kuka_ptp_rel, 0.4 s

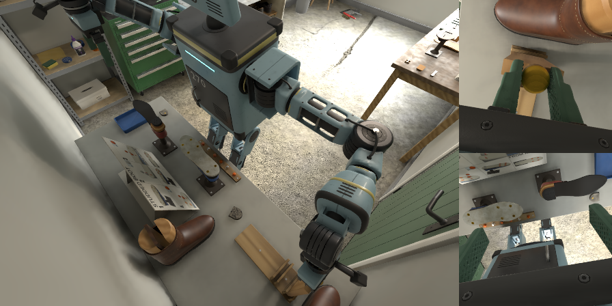R joints 131 26 -78 88 -60 115 -108, 382 -121 598, 0 0 -100, 0 -100 0, 110. L joints 87 99 -81 91 -108 83 84, 292 726 284, 0 34 -94, 100 0 0, 27. Torso joints 509. Base. Camera 516 606 981, -39 -42 -82, -74 67 1

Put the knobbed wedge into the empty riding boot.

L: PTP_REL {A1 0.32, A2 0.11, A3 0.91, A4 -0.03, A5 0.06, A6 1.12, A7 -0.47}
L: GRIP(0.0)
